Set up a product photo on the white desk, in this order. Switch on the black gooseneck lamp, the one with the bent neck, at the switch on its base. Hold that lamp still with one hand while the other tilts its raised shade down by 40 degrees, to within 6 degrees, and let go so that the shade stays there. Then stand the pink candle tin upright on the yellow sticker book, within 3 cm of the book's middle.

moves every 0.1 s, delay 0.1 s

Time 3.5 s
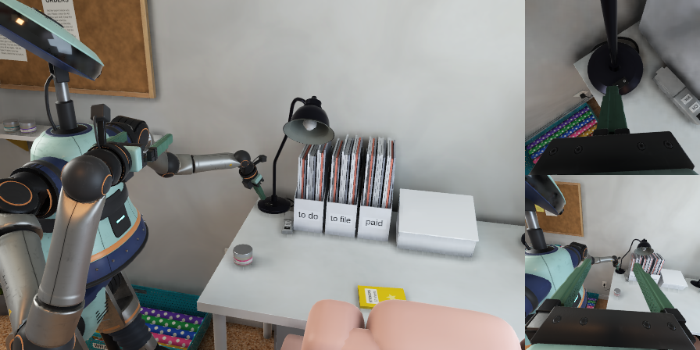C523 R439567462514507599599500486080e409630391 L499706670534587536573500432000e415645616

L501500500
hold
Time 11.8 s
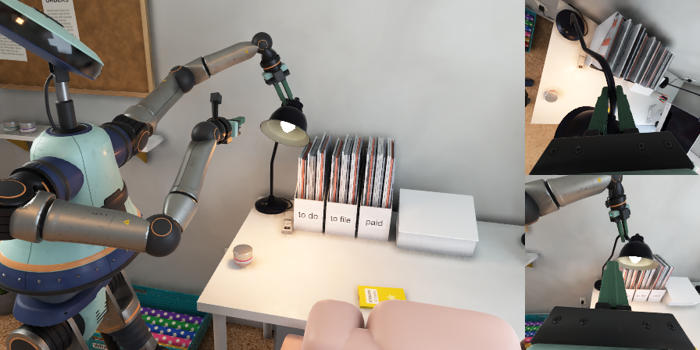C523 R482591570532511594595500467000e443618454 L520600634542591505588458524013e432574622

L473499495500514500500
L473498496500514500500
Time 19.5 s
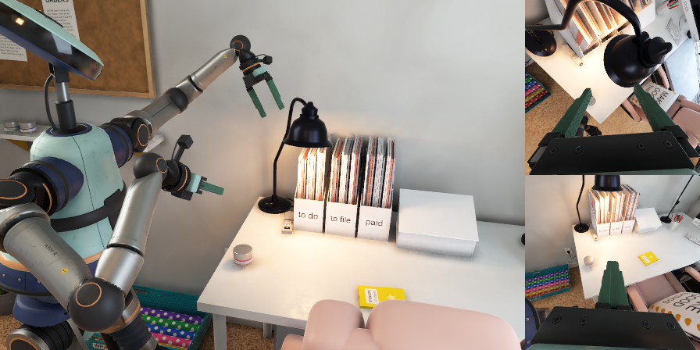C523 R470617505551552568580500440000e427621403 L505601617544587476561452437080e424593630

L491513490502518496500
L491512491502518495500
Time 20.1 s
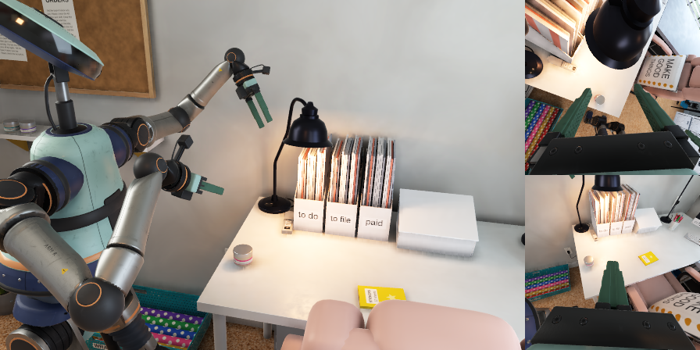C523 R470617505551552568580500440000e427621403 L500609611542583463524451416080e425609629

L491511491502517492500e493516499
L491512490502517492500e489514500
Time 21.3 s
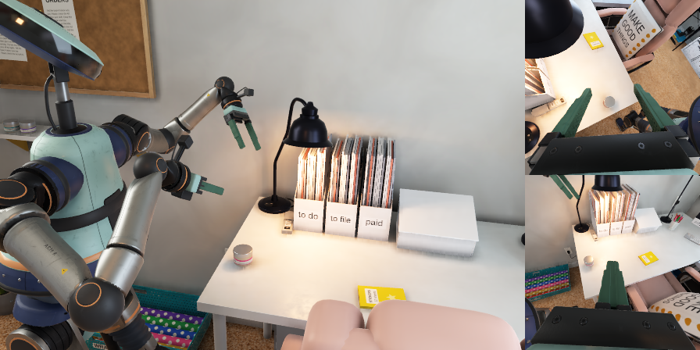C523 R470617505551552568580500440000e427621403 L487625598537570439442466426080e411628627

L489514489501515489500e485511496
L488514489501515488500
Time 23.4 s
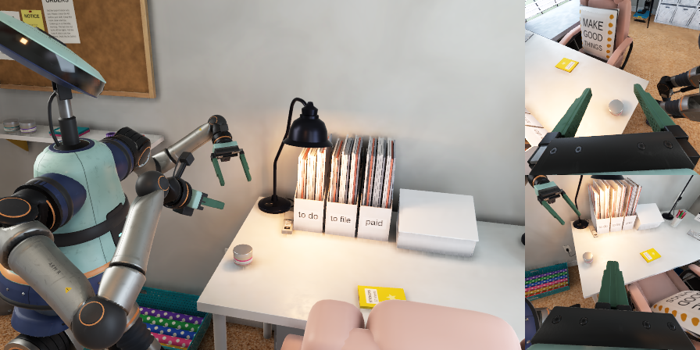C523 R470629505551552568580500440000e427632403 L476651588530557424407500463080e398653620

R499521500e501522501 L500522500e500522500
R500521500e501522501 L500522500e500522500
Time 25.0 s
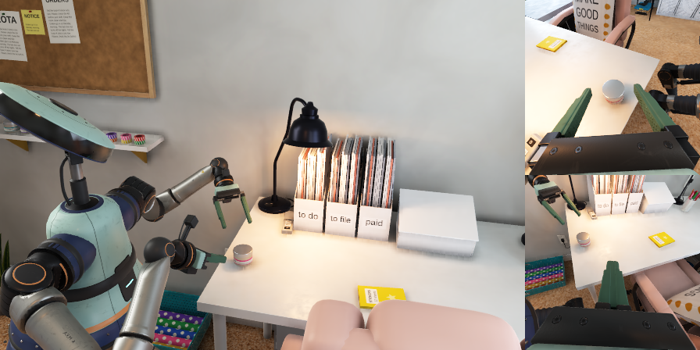C523 R470668505551552568580500440000e427670403 L476690588530557424407500463080e398692620

R500520500e501520501 L500520500e501521500
R500518500e502519501 L500517500e501520501
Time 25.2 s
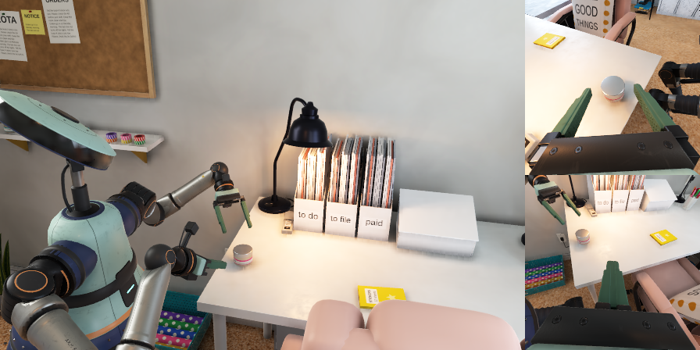C523 R470672505551552568580500440000e427675403 L476694588530557424407500463080e398696620

R500513500e502515501 L500513500e502516502
R500508500e502509501 L500509500e501510501
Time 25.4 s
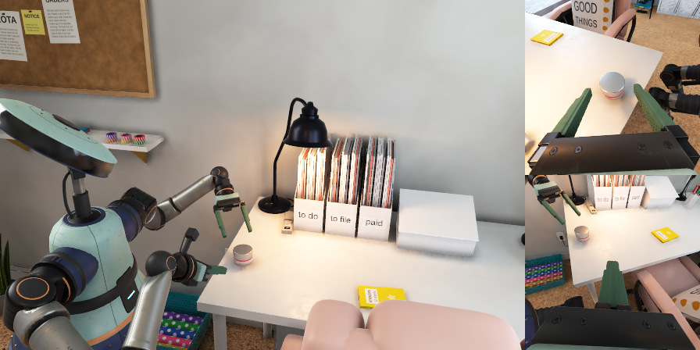C523 R470676505551552568580500440000e427679403 L476698588530557424407500463080e399701620

hold
hold
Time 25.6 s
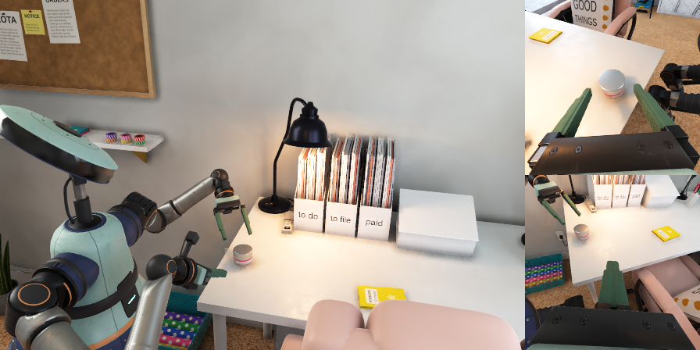C523 R470678505551552568580500440000e427681403 L476700588530557424407500463080e399703620

hold
hold
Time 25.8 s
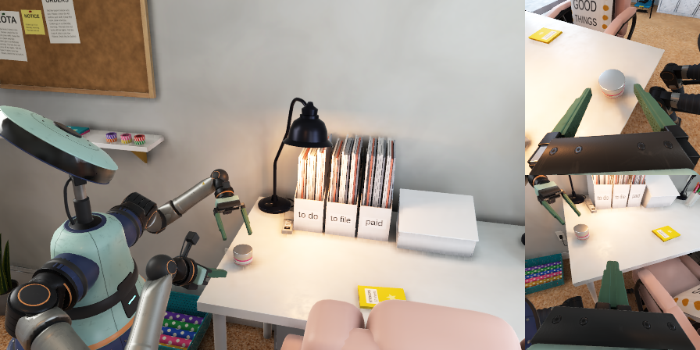C523 R470678505551552568580500440000e427681403 L476700588530557424407500463080e399703620

hold
L503509494
L506517488
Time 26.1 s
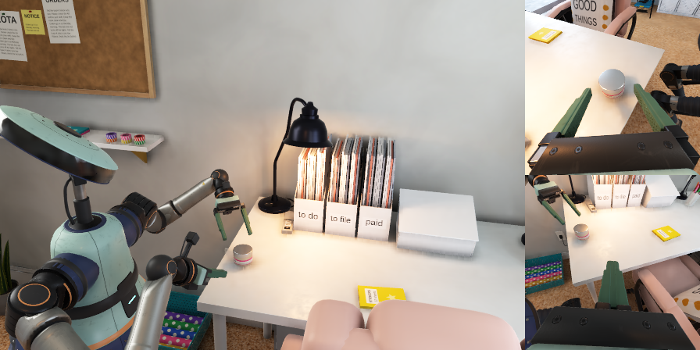C523 R470678505551552568580500440000e427681403 L476700588530557424407500463080e399703620

L508520483
L509520481
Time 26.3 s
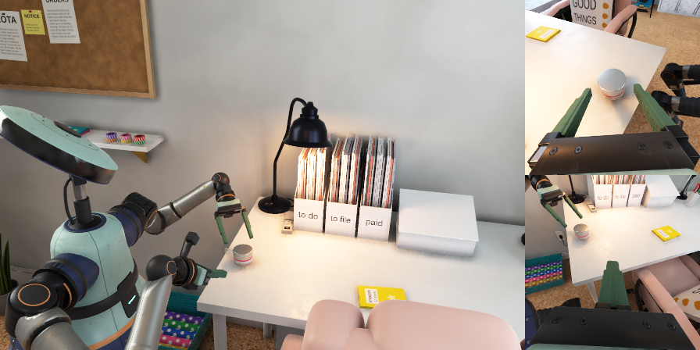C523 R470678505551552568580500440000e427681403 L477704585530558424407500463080e398705619

L509519480
L508517480500500500500
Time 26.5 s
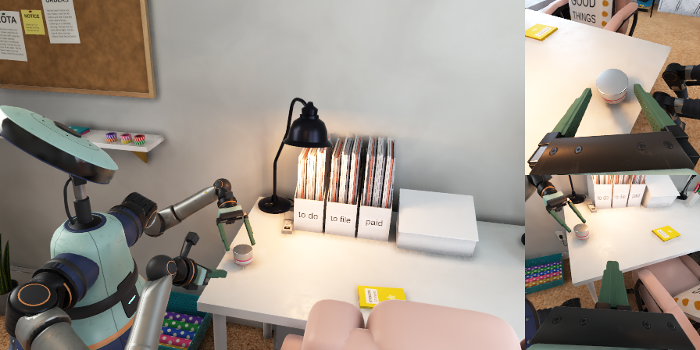C523 R470678505551552568580500440000e427681403 L479708581530557424407500463080e398706618

L506513483
L505510488
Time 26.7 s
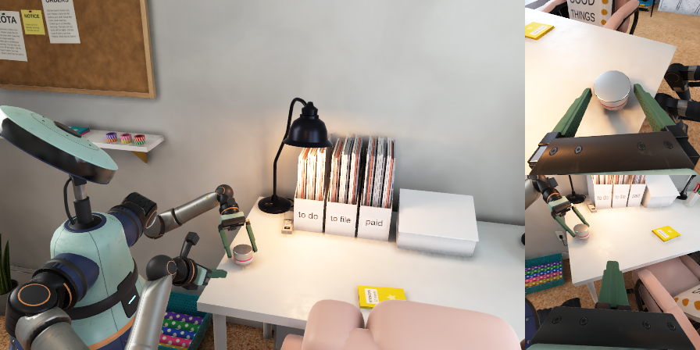C523 R470678505551552568580500440000e427681403 L481712577530557424407500464080e399707617

L503506493
hold
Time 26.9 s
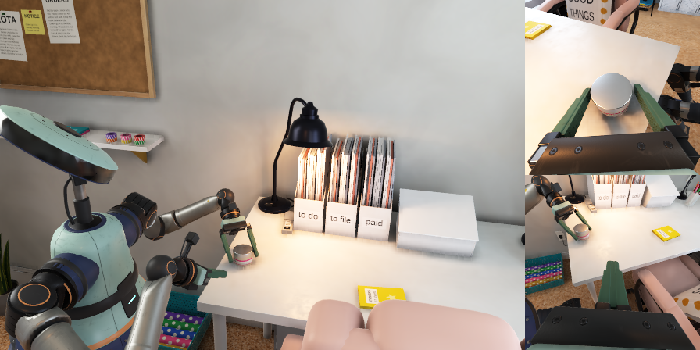C523 R470678505551552568580500440000e427681403 L482714574530557424407500464080e399708616

hold
L500500501500500500477
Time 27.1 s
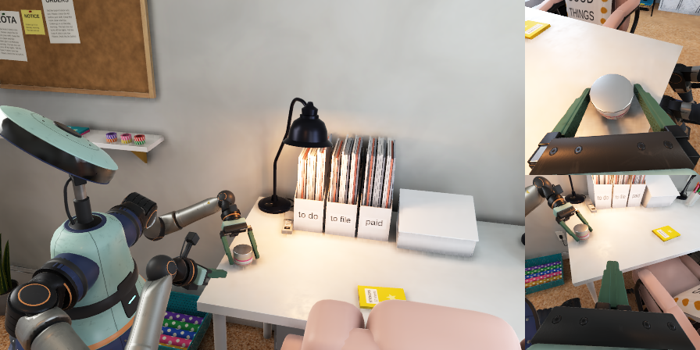C523 R470678505551552568580500440000e427681403 L482715573530557424407500464080e399708616

hold
hold
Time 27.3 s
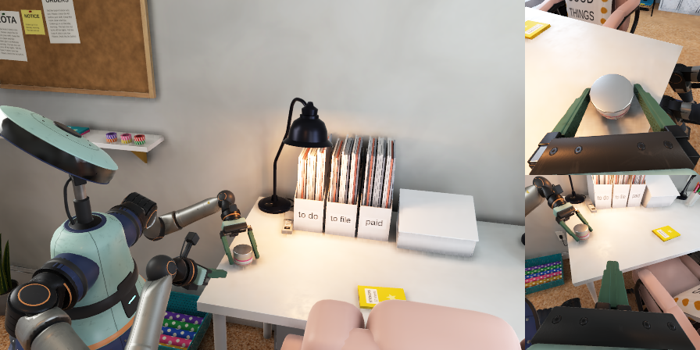C523 R470678505551552568580500440000e427681403 L482715573530557424407500463079e399708616

hold
hold
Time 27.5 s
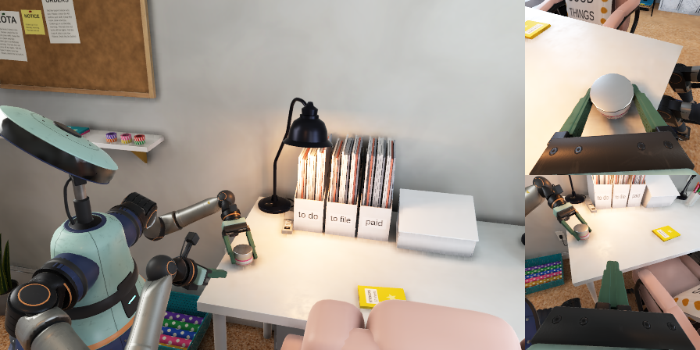C523 R470678505551552568580500440000e427681403 L482715573530557424407500464065e399708616

hold
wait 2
L504489498
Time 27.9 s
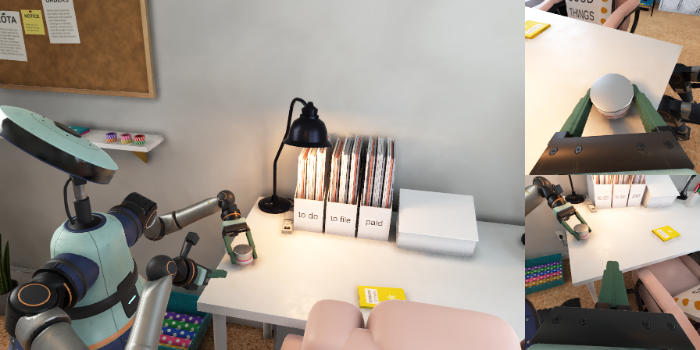C523 R470678505551552568580500440000e427681403 L482715573530557424407500464065e399708616

L511478495500498500500
L524473489500494500500
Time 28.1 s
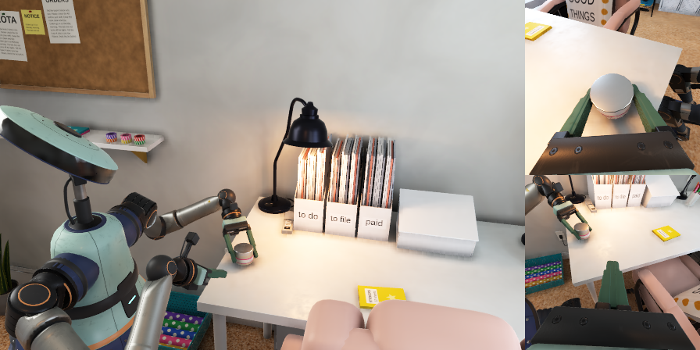C523 R470678505551552568580500440000e427681403 L484712573530557424407500463065e400708617

L536475484501490500500
L545479482501487500500
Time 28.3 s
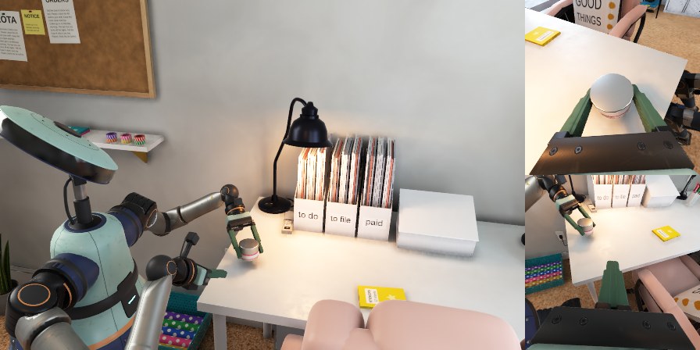C523 R470678505551552568580500440000e427681403 L489706570534558426409500458065e404705619

L548483481501485500500
L549488480500484500500
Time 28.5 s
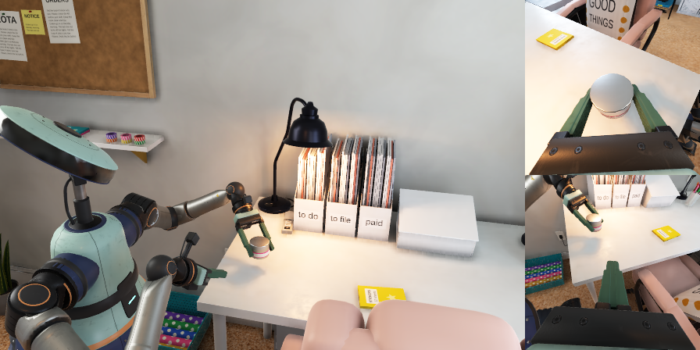C523 R470678505551552568580500440000e427681403 L499702566541559430414500450065e411701621

L549491480500485500500
L547492482501485500500e535474502
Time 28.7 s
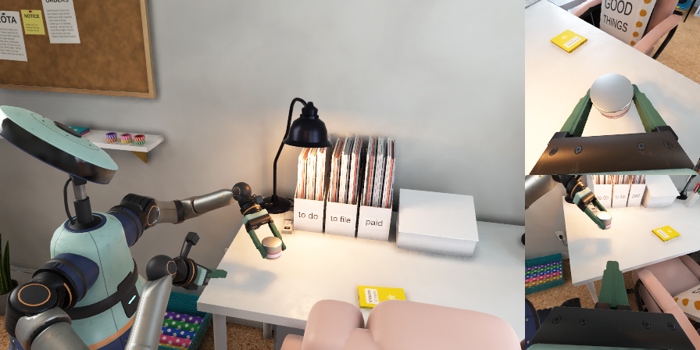C523 R470678505552552568580500440000e427681403 L510700561548560435420499440065e418695623

L543493485501486500500e535484494
L543494485500486499500e537503482
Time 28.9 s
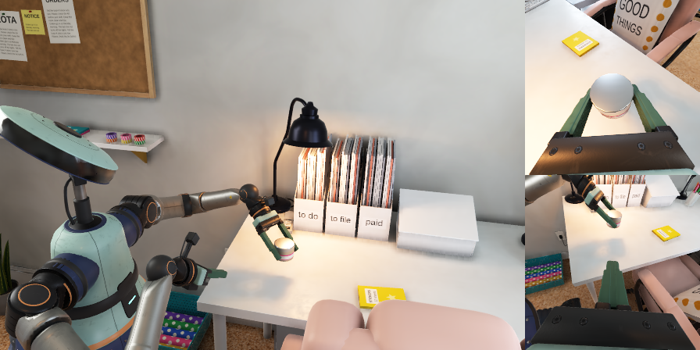C523 R470678505552552568580500440000e427681403 L519698557554561441426500432065e426689624

L547494483500485499500e543514470
L549495480500484500500
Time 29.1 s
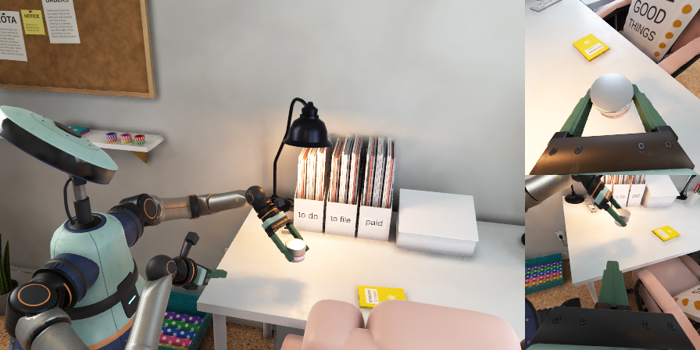C523 R470678505552552568580500440000e427681403 L529697553559561447434500425065e434688620

L549495479501485500500
L549497479501485499500
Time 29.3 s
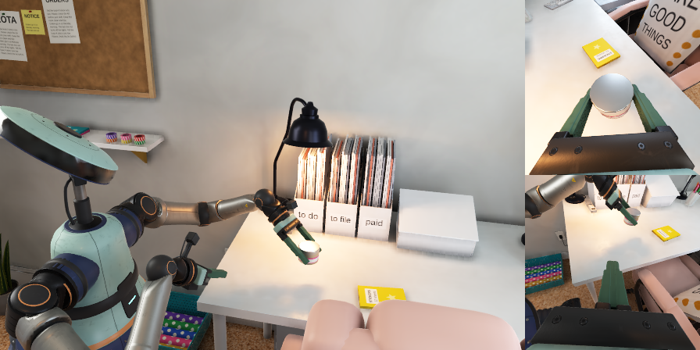C523 R470678505552552568580500440000e427682403 L539696549565561455443500418065e444692612

L549499479500486499500
L549501479500486499500
